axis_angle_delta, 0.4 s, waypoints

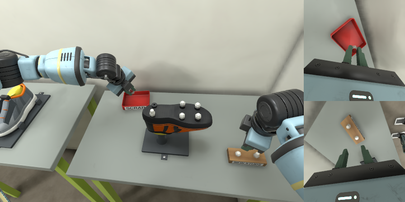R 550 -235 140, 21 9 -97, -97 -5 -22, 40. L 579 257 98, 43 1 -90, 88 -22 42, 15. Base. Camera 168 -192 638, 54 44 -72, 56 -82 -9

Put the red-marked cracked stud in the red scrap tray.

right position: 2.6 -3.2 -4.0; rotation: -0.25 0.17 0.95 37.3; gripper: 3.2
left position: 0.0 0.0 0.0; gripper: 0.8
